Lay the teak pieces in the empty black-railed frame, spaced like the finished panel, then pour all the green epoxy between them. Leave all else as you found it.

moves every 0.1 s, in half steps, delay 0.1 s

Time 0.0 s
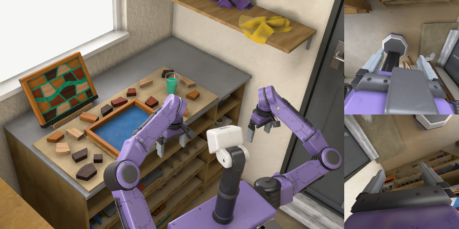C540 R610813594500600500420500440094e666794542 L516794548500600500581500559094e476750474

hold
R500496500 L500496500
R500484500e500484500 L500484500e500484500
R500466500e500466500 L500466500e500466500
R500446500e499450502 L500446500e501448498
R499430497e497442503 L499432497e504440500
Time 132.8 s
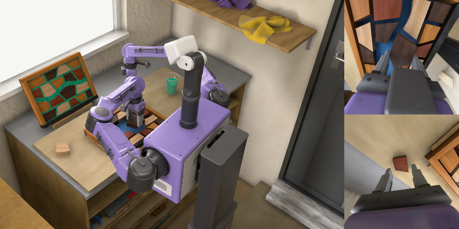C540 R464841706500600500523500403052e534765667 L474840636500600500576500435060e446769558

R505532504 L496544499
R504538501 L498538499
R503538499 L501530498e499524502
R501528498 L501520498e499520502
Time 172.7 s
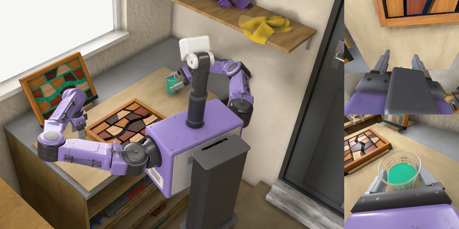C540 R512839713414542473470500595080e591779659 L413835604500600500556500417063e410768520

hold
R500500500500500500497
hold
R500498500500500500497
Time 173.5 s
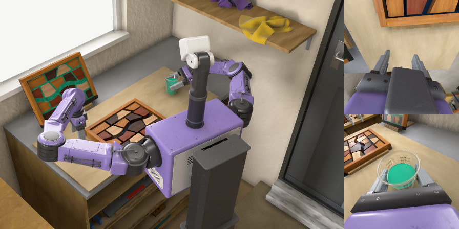C540 R512839713413542473470500596069e592779659 L413835604500600500556500417063e410768520

R500498500
R500494500
R500488500500500500497
R500478500500500500496
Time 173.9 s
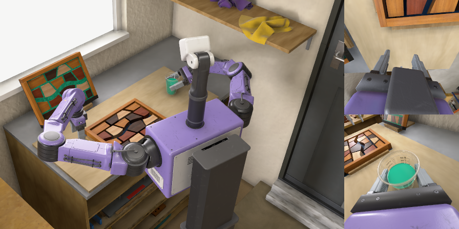C540 R512839713413542473470500595068e592779659 L413835604500600500556500417063e410768520

R500466500500500500509
R501458498500500500497
R501452498500500500509
R500454500
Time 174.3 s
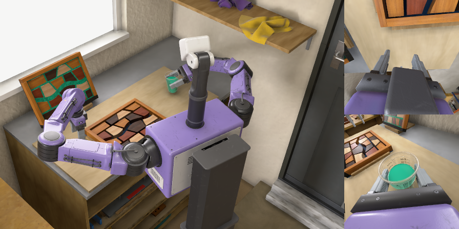C540 R512834713414542473470500596067e594775659 L413835604500600500556500417063e410768520

R500460500
R500472500
hold
hold
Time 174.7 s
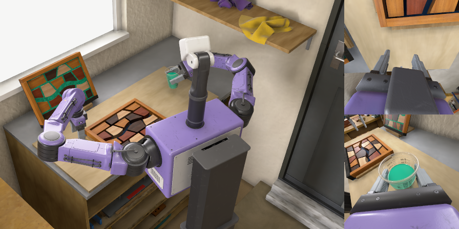C540 R512829713414543473470500596067e595772658 L413835604500600500556500417063e410768520

hold
hold
R495498491502498501500
R490498483503496503500
R480498470505492504500
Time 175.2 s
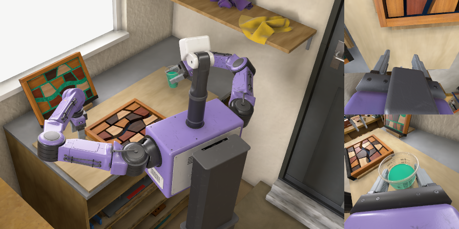C540 R512828712414542473470499595067e595772658 L413835604500600500556500417063e410768520

R474498464507490505500
R466498454509488506500
R461498446510486506500
R456496437514484508500
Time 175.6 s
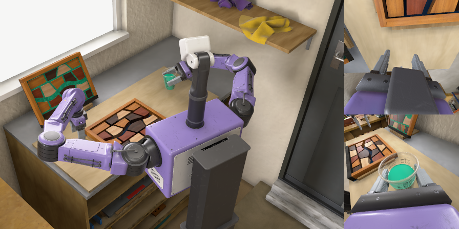C540 R507828705414541469464494593067e596771658 L413835604500600500556500417063e410768520

R450492431514482508500
R445488427516482509500
R442486423515480510500
R441486421515480510500
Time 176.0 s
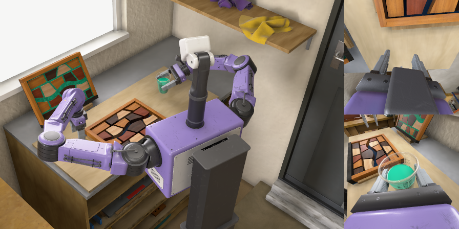C540 R498827694415540464456485588067e596768658 L413835604500600500556500417063e410767520

R442488419515478510500
R443490417515478510500
R442492419517478511500
R443494421516480509500
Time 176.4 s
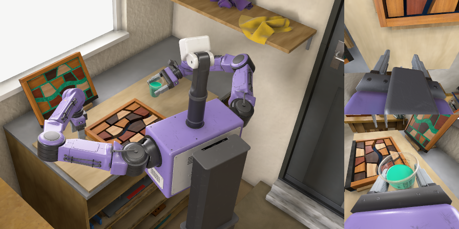C540 R489825681418538458447475581067e593767658 L413835604500600500556500417063e410767520

R446498425516480509500
R450498431514482508500e478502502
R455500435513484510500
R460508443512486509500
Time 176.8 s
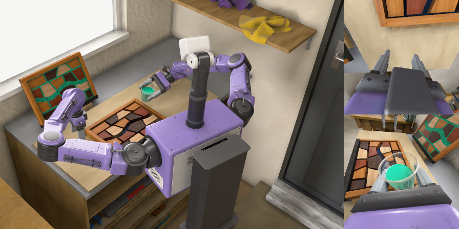C540 R480825670421539453440466572068e589767659 L413835604500600500556500417063e410767520

R465516452510488506500
R472518461507490505500
R478514470509492506500
R483508483515494512500
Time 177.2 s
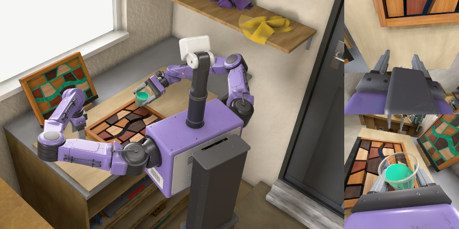C540 R475828663422538450437460567068e585768659 L413835604500600500556500417063e410767520

R489504496523498522500
R493502502528500528500
R496502505528500528500
R499500504520500519500
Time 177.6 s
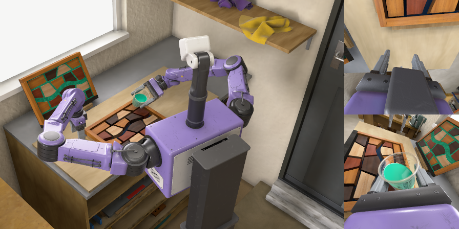C540 R473828663418535454443444559068e587772659 L413835604500600500556500417063e410767520

hold
hold
hold
hold
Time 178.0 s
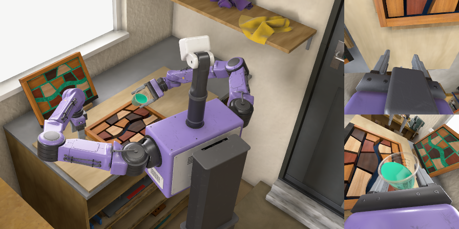C540 R473829663417534456445438556068e588773659 L413835604500600500556500417063e410767520

hold
hold
hold
R501498498
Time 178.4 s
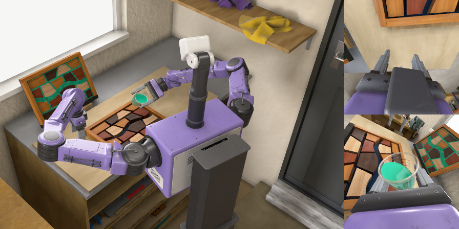C540 R473829663417534455445439557068e588773659 L413835604500600500556500417063e410767520

hold
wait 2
R500500500508500507500
R499500502514500514500
R497500501519500518500
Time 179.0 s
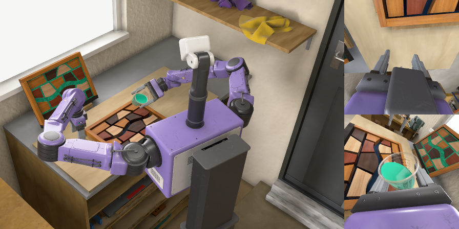C540 R473828663416533456446437555068e589773659 L413835604500600500556500417063e410767520

R497498501517500517500
R496496500516504515500
R494498500513508511500
R490498498511508511500
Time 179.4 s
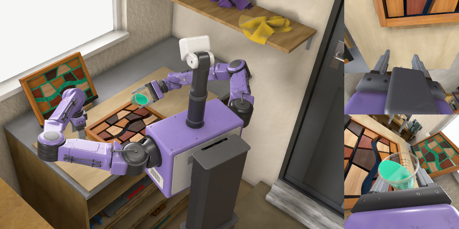C540 R472828663413529460453427549068e591776659 L413835604500600500556500417063e410767520

R491502496508508507500
R491502496506506507500
R491502496506506507500
R491502494506506507500
